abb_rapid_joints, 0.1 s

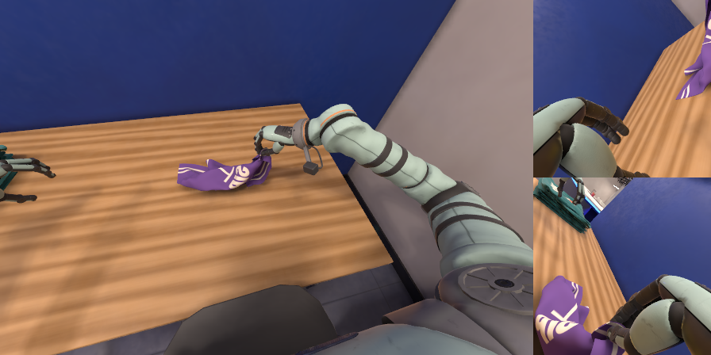R joints 41 55 -25 126 78 -65 31, 480 -112 986, 25 28 -93, 61 70 37, 0, tips 13 37 102, 16 47 104, 3 47 104. L joints 15 58 18 100 115 -80 -12, 501 398 975, 29 -24 -93, -72 59 -37, 45, tips 12 -11 105, 18 -68 105, 3 -69 105. Torso joints 225. Base. Head -15 45. Camera 147 -20 1340, 57 -18 -80, -26 -97 4
T_ROB_R: MoveAbsJ [41.4,55.3,-24.8,126.1,77.8,-65.5,31.3], vmax, fine, tool0;
T_ROB_R: g_MoveTo 0.0;
T_ROB_R: Set_thumb [12.6,36.6,102.2];
T_ROB_R: Set_index [15.8,47.2,104.4];
T_ROB_R: Set_middle [3.3,46.6,103.7];
T_ROB_L: MoveAbsJ [15.3,57.7,18.3,99.9,114.8,-79.7,-12.2], vmax, fine, tool0;
T_ROB_L: g_MoveTo 45.2;
T_ROB_L: Set_thumb [12.3,-10.6,104.5];
T_ROB_L: Set_index [17.9,-68.2,105.3];
T_ROB_L: Set_middle [3.1,-68.6,105.3];
Set_torso [224.7];
Set_base [0.0,0.0,0.0];
Set_head [-15.0,45.0];

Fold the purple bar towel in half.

T_ROB_R: MoveAbsJ [34.7,58.4,-22.5,127.3,79.3,-63.3,26.4], vmax, fine, tool0;
T_ROB_R: Set_thumb [15.1,53.0,94.1];
T_ROB_R: Set_index [16.5,34.1,98.8];
T_ROB_R: Set_middle [3.7,41.4,101.1];
T_ROB_L: MoveAbsJ [15.3,57.9,18.4,100.0,114.9,-79.7,-12.0], vmax, fine, tool0;
T_ROB_L: g_MoveTo 45.6;
T_ROB_L: Set_thumb [12.5,-10.3,104.5];
T_ROB_L: Set_index [17.9,-68.4,105.3];
T_ROB_L: Set_middle [3.1,-68.3,105.3];
Set_torso [223.5];
Set_base [0.0,0.1,0.0];
Set_head [-14.9,45.0];
